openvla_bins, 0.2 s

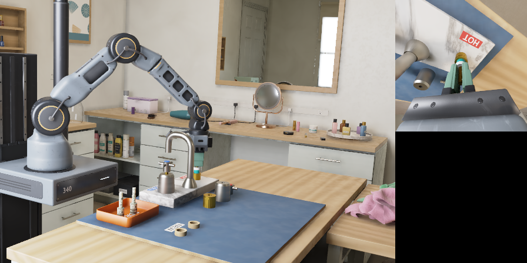R -1 110 1687, -4 99 15, -15 -15 98, 9. Base. Camera 470, 5 -99 -15

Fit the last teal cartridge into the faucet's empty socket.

128 128 128 128 128 128 70 128 128 128
